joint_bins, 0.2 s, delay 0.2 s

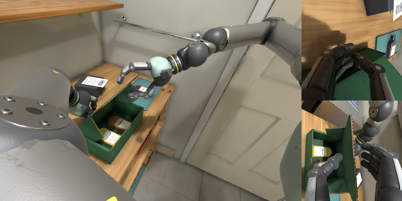R joints 102 78 -107 137 -22 -14 117, 535 -144 260, 64 62 -46, 57 2 82, 41, tips 0 -30 145, 23 29 147, 0 29 147, -23 28 147. L joints 93 -6 -129 44 -21 37 -107, 706 -139 71, 10 -56 -83, -14 -83 54, 0, tips 0 8 145, 23 -4 146, 0 -7 147, -23 -2 146. Torso joints 706. Base. Camera 327 171 522, 28 -72 -63, -88 -45 13

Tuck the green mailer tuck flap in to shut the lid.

127 127 128 128 129 127 127 67 128 128 128 128 128 128 128 128 128 128 128 128 128 128 128 129 128 128 128 0 128 128 128 128 128 128 128 128 128 128 128 128 128 128 128 128
